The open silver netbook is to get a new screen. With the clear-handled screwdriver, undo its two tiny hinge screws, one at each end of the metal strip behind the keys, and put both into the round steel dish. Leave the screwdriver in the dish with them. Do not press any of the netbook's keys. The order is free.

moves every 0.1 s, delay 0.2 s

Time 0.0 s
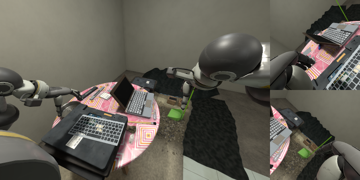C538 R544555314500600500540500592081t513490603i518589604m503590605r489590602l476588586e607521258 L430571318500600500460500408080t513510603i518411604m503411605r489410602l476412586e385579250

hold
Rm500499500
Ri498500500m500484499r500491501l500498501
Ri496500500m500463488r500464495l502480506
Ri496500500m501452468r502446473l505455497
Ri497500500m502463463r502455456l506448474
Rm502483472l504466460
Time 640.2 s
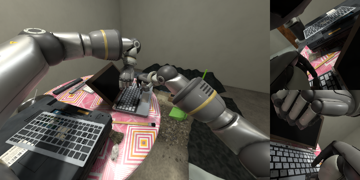C538 R506573354483596524446471579007t513525605i513553606m506537562r492534555l482533550e575560268 L484562341482598501503500600000t515468590i516455591m505463554r492465549l482465544e434513319

L498478491500482500500
L494478490499482500500
L490481490500482500500
L488484491501482499500
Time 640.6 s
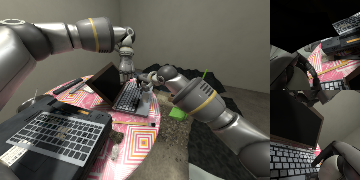C538 R506573354483596524446471579007t513525605i513553606m506537562r492534555l482533550e575560268 L483552337483598496475500597000t515468590i516455591m505463554r492465549l482465544e427508316

L487487492501482498500
L487489493502483498500
L485490493502483498500
L484491493502482497500e468506484
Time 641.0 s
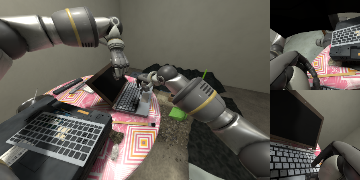C538 R506573354483596524446471579007t513525605i513553606m506537562r492534555l482533550e575560268 L478546333486599494450498586000t515468590i516455591m505463554r492465549l482465544e414507311

L482492492502482497500
L481493492502483498500
L479492493503483498500
L477493493503482498500
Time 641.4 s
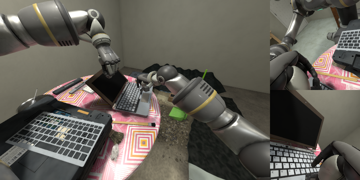C538 R506573354483596524446471579007t513525605i513553606m506537562r492534555l482533550e575560268 L470542330491599494428498570000t515468590i516455591m505463554r492465549l482465544e400509302

L476495494502482498500
L475496494502483497500
L474496495502483497500
L472497496502483498500
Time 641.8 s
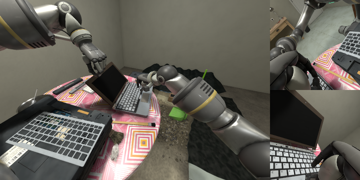C538 R506573354483596524446471579007t513525605i513553606m506537562r492534555l482533550e575560268 L460540327496600497412498547000t515468590i516455591m505463554r492465549l482465544e387514291

L469499498502482499500
L466499500502482499500
L459501501501483499500
L452503503501483500500
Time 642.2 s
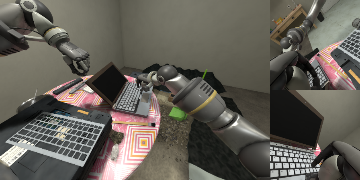C538 R506573354483596524446471579007t513525605i513553606m506537562r492534555l482533550e575560268 L446539326500600500402500522000t515468590i516455591m505463554r492465549l482465544e378523279

L449505505500483500500
L450506506500484500500
L450508508500485501500e493512480
L451509508500485501500
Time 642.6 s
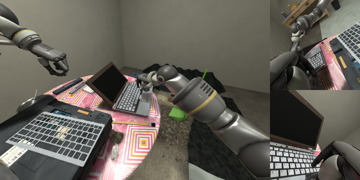C538 R506573354483596524446471579007t513525605i513553606m506537562r492534555l482533550e575560268 L424541327501600500400501496000t515468590i516455591m505463554r492465549l482465544e372533267

L451510508500484500500
L452512508500484500500
L455514507501485501500
L458517506502487502500
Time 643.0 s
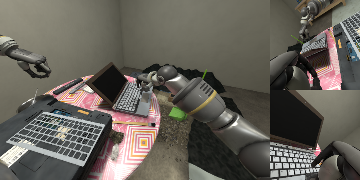C538 R506573354483596524446471579007t513525605i513553606m506537562r492534555l482533550e575560268 L402546331501600500404501472000t515468590i516455591m505463554r492465549l482465544e371538259

L459523505506493503500
L461529503510499504500e498511481
L468537499512502505500
L476543497513503506500
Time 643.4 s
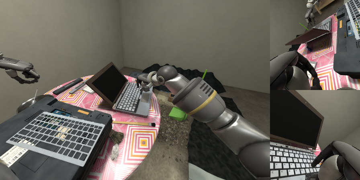C538 R506573354483596524446471579007t513525605i513553606m506537562r492534555l482533550e575560268 L384555333497600509408500461000t515468590i516455591m505463554r492465549l482465544e370543252

L484547498510503504500
L490548498505501502500
L495543499502500501500t500498499i500502499m500500501r500500501l500501501
L498535500m500500502l500501502
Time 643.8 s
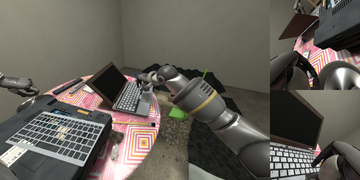C538 R506573354483596524446471579007t513525605i513553606m506537562r492534555l482533550e575560268 L376576332491597522407500464000t515468590i516455591m505463554r492465549l482465544e371551243

L500526500r500500502
L500519500
L500510500
hold
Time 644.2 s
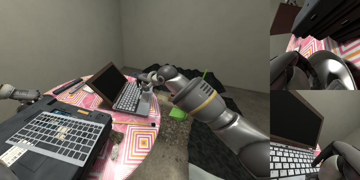C538 R506573354483596524446471579007t513525605i513553606m506537562r492534555l482533550e575560268 L375588332491597523407500464000t514468590i516455591m505463556r492465550l482466546e372555242

hold
hold
L501502500
L502504501
L501503501
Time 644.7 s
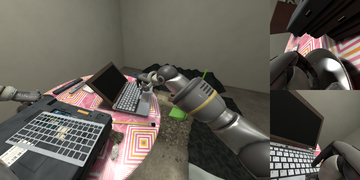C538 R506573354483596524446471579007t513525605i513553606m506537562r492534555l482533550e575560268 L375589332491597523407500464000t514468590i516455591m505463556r492465551l482466546e372555241

L500502500
hold
hold
hold
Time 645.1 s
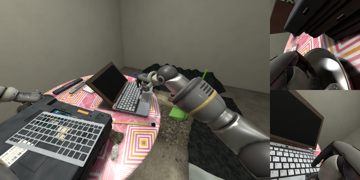C538 R506573354483596524446471579007t513525605i513553606m506537562r492534555l482533550e575560268 L376590332491597523407500464000t514468590i516455591m505463556r492465551l482466546e372556241

Lt500499500i500501500
Lt501500500i500501500
Lt500501500i500499500
hold
Lt500502500i500498500
Lt500502500i500497500
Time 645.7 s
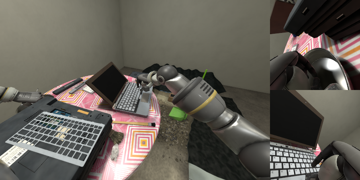C538 R506573354483596524446471579007t513525605i513553606m506537562r492534555l482533550e575560268 L376590332491597523407500464000t515469590i516454591m505463556r492465551l482466546e372556241

Lt500502500m500500501r500500501l500500501
hold
hold
hold
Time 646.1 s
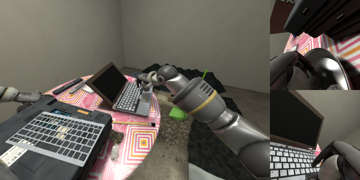C538 R506573354483596524446471579007t513525605i513553606m506537562r492534555l482533550e575560268 L376590332491597523407500464001t515471590i516451591m505463557r492465551l482466546e372556241

hold
L500495500
L500490501
L500481501i499499500m500501502r500500501l500500501e497491502
L500473500m500501503r500500502
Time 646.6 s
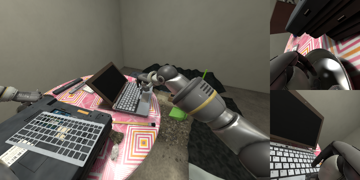C538 R506573354483596524446471579007t513525605i513553606m506537562r492534555l482533550e575560268 L376588332491597523407500464001t515471590i516451591m505463557r492465551l482466547e372555242

L500464499m500500502l500500501
L500461500m500500502r500501503l501501502
L500475500m500500502l501501502
L500492500m500500502l501501502
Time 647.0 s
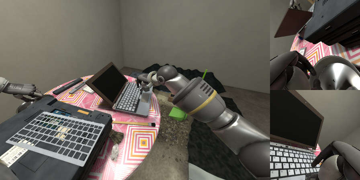C538 R506573354483596524446471579007t513525605i513553606m506537562r492534555l482533550e575560268 L376574332491597523407500464002t515471590i515450591m505463560r492465554l482466548e371551244

Lm500500502
hold
L501497500t500502500i500498500
L509481501495499498500
L518464502490498496500
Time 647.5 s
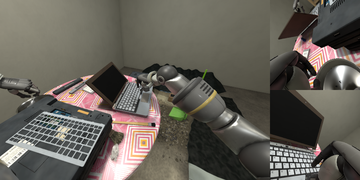C538 R506573354483596524446471579007t513525605i513553606m506537562r492534555l482533550e575560268 L376571332491597523407500464002t515471590i515450591m505464562r492466555l482467550e371550244

L524458502488498495500
L528461501489498495500
L534468499491500496500
L538474497493503497500
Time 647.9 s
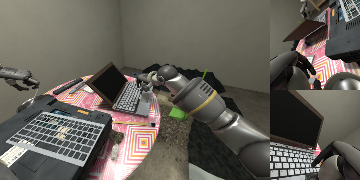C538 R506573354483596524446471579007t513525605i513553606m506537562r492534555l482533550e575560268 L384556333497600509408500462004t515473590i515448591m505464562r492466555l482467550e370543253

L541480495496509499500
L543484493498515499500
L545487492500517499500e502488513
L546489492500516500500e503486515
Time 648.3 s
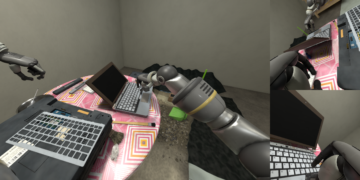C538 R506573354483596524446471579007t513525605i513553606m506537562r492534555l482533550e575560268 L402546331500600500405500470004t514473590i515448591m505464562r492466555l482467550e371538260

L547490492500515500500e504485517
L548492493500515500500
L548493494500515499500
L548494495500515499500
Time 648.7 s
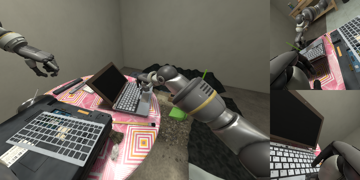C538 R506573354483596524446471579007t513525605i513553606m506537562r492534555l482533550e575560268 L422541328500600500400500494005t514473590i515448591m505464562r492466555l482467550e372532267

L548496498500516500500
L546498501500517500500
L540500503499517500500
L533501504498517501500
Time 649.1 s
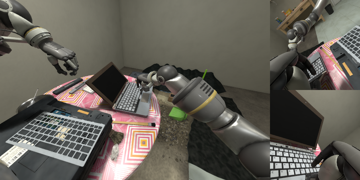C538 R506573354483596524446471579007t513525605i513553606m506537562r492534555l482533550e575560268 L444538326500600500402500519005t514473590i515448591m505464562r492466555l482467550e378522279

L530502505498517502500
L528503507499517502500
L527504509499517502500
L526505510498516502500
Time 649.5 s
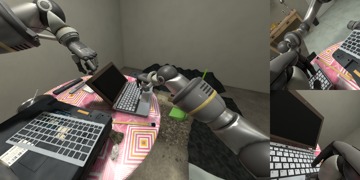C538 R506573354483596524446471579007t513525605i513553606m506537562r492534555l482533550e575560268 L459539328497600498410498544005t514473590i515448591m505464562r492466555l482467550e388513292

L525506511498516503500e531491526
L523507511498517503500
L521508511498517502500
L520508512499517502500
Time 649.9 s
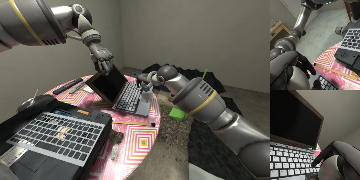C538 R506573354483596524446471579007t513525605i513553606m506537562r492534555l482533550e575560268 L470542333493600496425497566005t514473590i515448591m505464562r492466555l482467550e402508304

L519509511499517502500
L517510510498517502500
L514510510498517502500
L513511510499517502500
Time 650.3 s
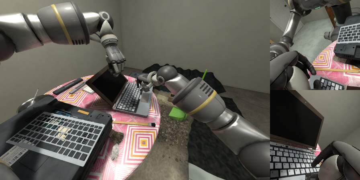C538 R506574354483596524446471579007t513525605i513553606m506537562r492534555l482533550e575560268 L479545338489599496445497583005t514473590i515448591m505464562r492466555l482467550e417507312

L513515512501517502500
L513520514502517501500
L509524513502517500500
L504526512502517500500
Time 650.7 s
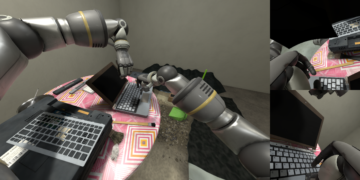C538 R506573354483596524446471579007t513525605i513553606m506537562r492534555l482533550e575560268 L484552343485599499469496595005t514473590i515448591m505464562r492466555l482467550e430509317

L499526510502517500500
L497526509502517500500
L496525509502517500500
L496526508501515501500
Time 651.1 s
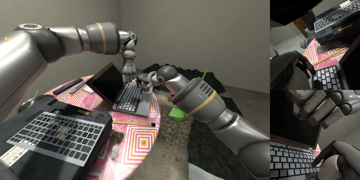C538 R506573354483596524446471579007t513525605i513553606m506537562r492534555l482533550e575560268 L486563349486599505495494600005t514473590i515448591m505464562r492466555l482467550e437513319

L494532507499511501500
L492534507498508501500
L494523504
hold
